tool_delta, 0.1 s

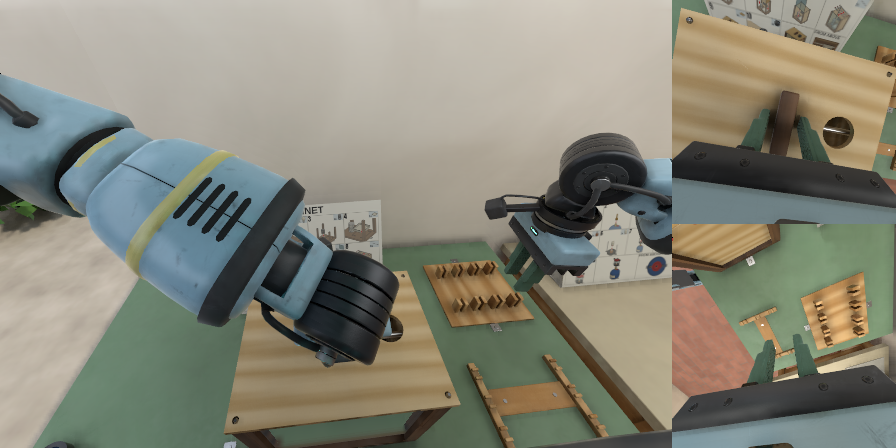R 320 349 270, 2 100 0, 7 0 100, 26. L 2 376 191, -4 93 38, 100 0 10, 40. Base. Head -6 40. Camera 660, 0 64 76, 100 0 0

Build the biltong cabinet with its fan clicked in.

R500500500 L502500495 B500500500 E500501
